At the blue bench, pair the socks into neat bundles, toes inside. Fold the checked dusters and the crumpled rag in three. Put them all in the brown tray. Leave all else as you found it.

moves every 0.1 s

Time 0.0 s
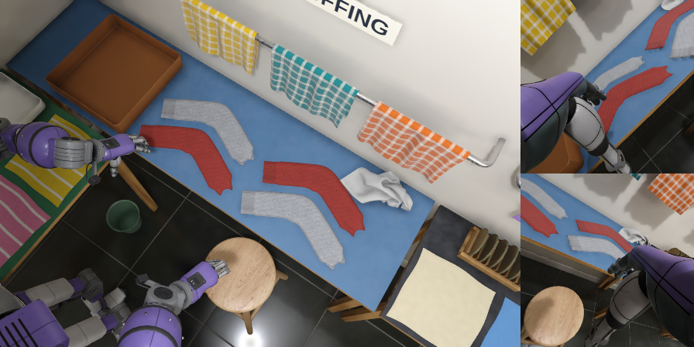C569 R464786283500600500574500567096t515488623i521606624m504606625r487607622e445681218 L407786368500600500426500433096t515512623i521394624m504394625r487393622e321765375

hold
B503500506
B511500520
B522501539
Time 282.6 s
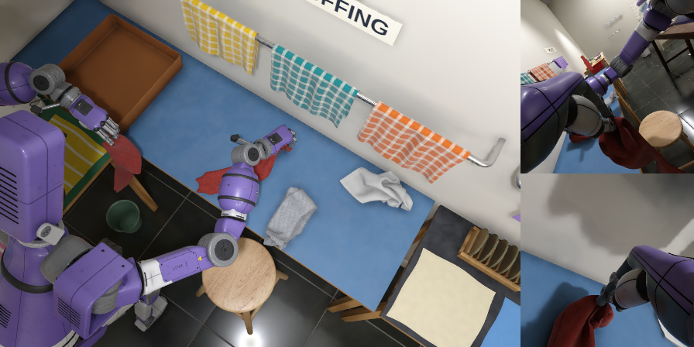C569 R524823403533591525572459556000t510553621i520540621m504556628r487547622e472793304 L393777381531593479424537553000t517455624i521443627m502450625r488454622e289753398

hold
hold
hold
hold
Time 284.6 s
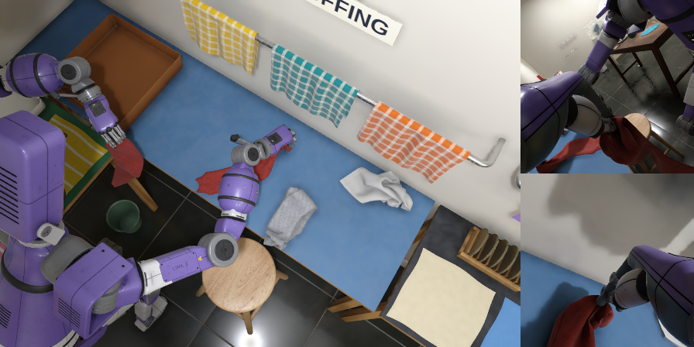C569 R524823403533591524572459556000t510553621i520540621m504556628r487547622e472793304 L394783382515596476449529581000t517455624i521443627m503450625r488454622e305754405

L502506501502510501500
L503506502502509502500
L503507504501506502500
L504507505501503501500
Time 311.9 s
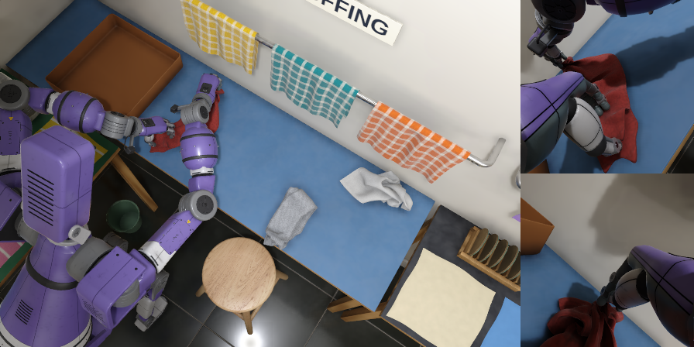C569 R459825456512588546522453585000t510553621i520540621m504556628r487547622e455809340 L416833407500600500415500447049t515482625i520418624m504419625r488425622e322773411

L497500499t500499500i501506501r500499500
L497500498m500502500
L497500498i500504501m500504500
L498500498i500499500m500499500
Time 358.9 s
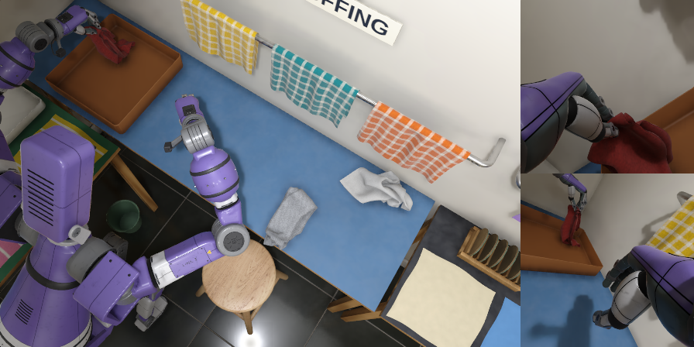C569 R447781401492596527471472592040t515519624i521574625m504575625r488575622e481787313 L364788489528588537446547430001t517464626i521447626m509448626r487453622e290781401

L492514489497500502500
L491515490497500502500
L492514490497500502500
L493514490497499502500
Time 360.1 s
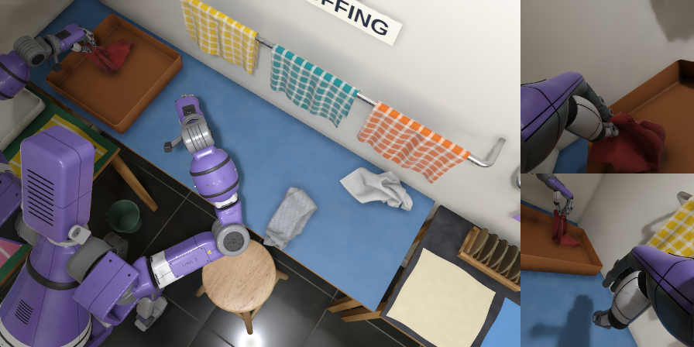C569 R447781401492596527471472592040t515519624i521574625m504575625r488575622e481787313 L357800480522593530445538426001t517464626i521447626m509448626r487453622e282784396

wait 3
L502502504500499500500
L503504507499498501500
L505506511499497501500
L506507513499497501500
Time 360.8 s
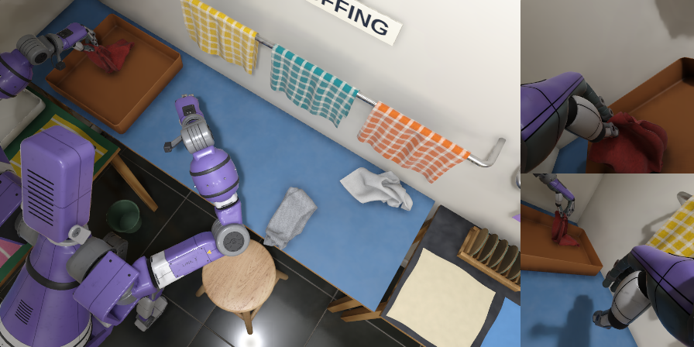C569 R447781401492596527471472592040t515519624i521574625m504575625r488575622e481787313 L358802483521593530446536424001t517464626i521447626m509448626r487453622e285784398

L507509514499496501500e512496509
L507509514499496501500e513495509
L506508515499496501500e514499509
L506509515498497501500
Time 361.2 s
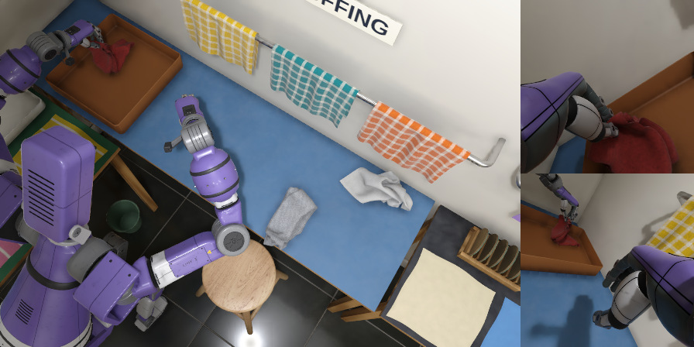C569 R447781401492596527471472592040t515519624i521574625m504575625r488575622e481787313 L361805488518594529450534421001t517464626i521447626m509448626r487453622e290783401

L506510514498497501500
L507510513498497501500
L506510514498496502500
L507510514498496502500
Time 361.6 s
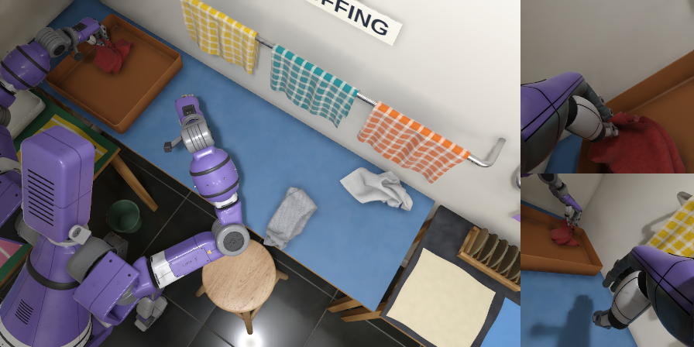C569 R447781401492596527471472592040t515519624i521574625m504575625r488575622e481787313 L363809493516595527452531418001t517464626i521447626m509448626r487453622e297784405

L506511513498496501500
L506511513498497501500
L506512513498497501500
L506511513498497501500
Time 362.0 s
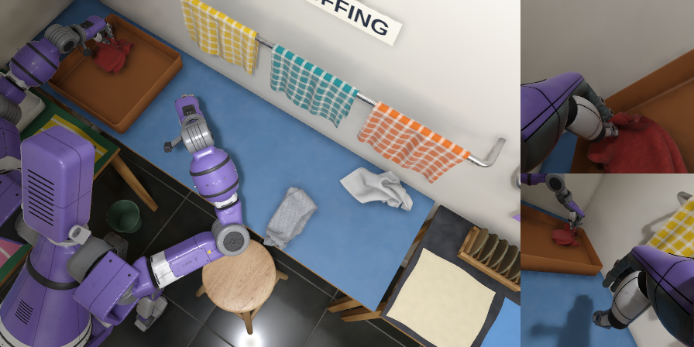C569 R447781401492596527471472592040t515519624i521574625m504575625r488575622e481787313 L366814499513596524456527414001t517464626i521447626m509448626r487453622e304784408

L505512513498496502500
L505512512498496502500
L506513512498497501500
L505513511498497501500
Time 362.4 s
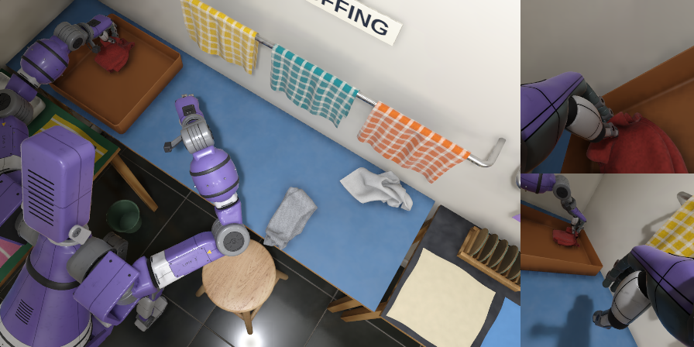C569 R447781401492596527471472592040t515519624i521574625m504575625r488575622e481787313 L368819505510597521460523411001t517464626i521447626m509448626r487453622e313785411

L504512510499497501500
L504511509499497501500
L503509507499497500500
L502508505
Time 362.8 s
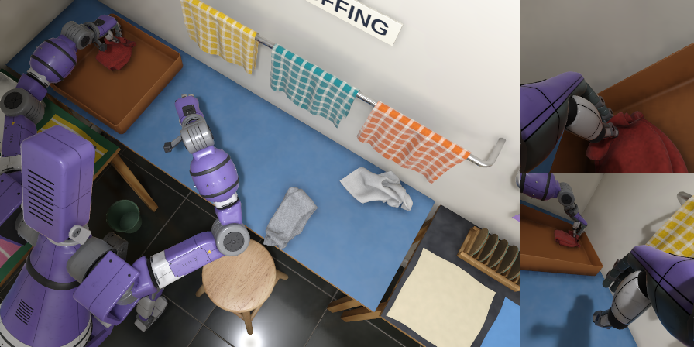C569 R447781401492596527471472592040t515519624i521574625m504575625r488575622e481787313 L370824508508598519464521409001t516464626i521447626m509448626r487453622e320787412

L500504503500499500500
L500502501
L500500500
hold
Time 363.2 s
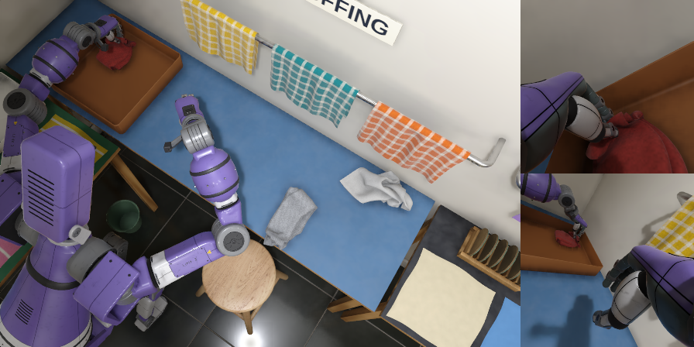C569 R447781401492596527471472592040t515519624i521574625m504575625r488575622e481787313 L370825509508598519464521409001t516464626i521447626m509448626r487453622e321787412

hold
L501500501t503460480i497523489m496511494r500499500
L501500502t501476490i499511495m496503497r500492500
L501500502501500500500t499498497i499495498m498493499r500487501
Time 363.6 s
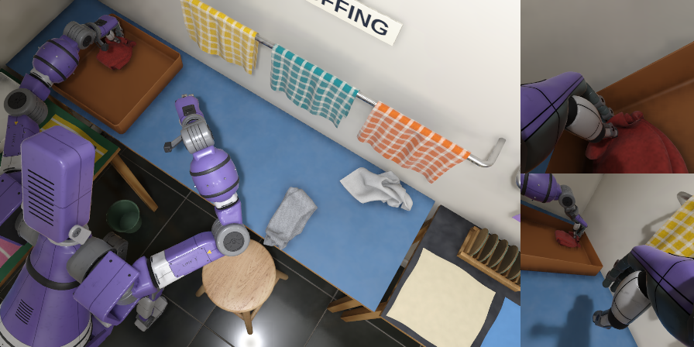C569 R447781401492596527471472592040t515519624i521574625m504575625r488575622e481787313 L370825509508598519464521409002t516464626i522447626m505447626r487451622e322787412

L501500502t499508499i499488499m499487500r500486500
L501500502t499510499i499487499m499488500r501492499
L501500502t500511500i499489500r500493499
L501500502t500504500i500497500m500498500
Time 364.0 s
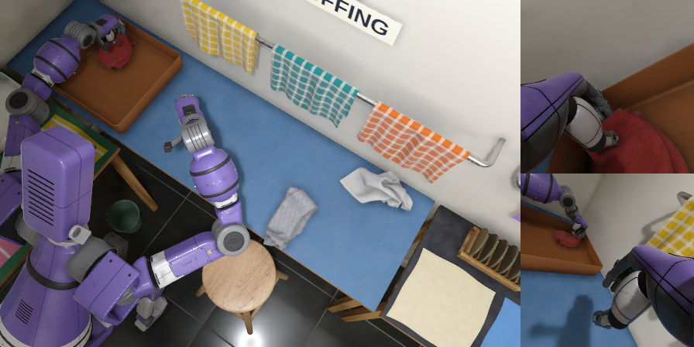C569 R447781401492596527471472592040t515519624i521574625m504575625r488575622e481787313 L370825510508598520464522409025t515473624i521432625m504434625r488436621e323787412

L501500503501500500500i500501500
L501500503t500499500
L501500502t500495500r500504500
Lt501491498i500502499m500502499
